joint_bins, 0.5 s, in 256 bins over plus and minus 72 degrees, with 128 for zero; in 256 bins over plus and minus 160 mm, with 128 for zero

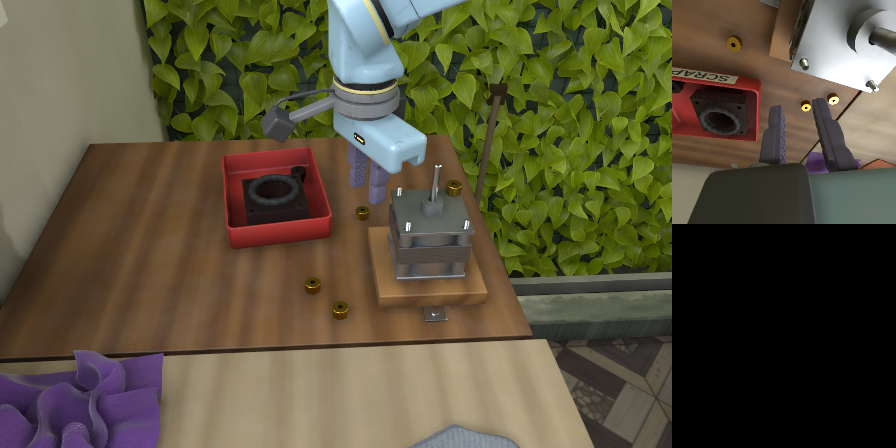R joints 4 50 -45 86 19 71 72, 557 -294 112, 0 0 -100, -49 87 0, 26. Torso joints 462. Camera 618 214 463, -5 -77 -63, -100 6 1

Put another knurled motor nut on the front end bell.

138 129 161 117 107 119 51 91 128
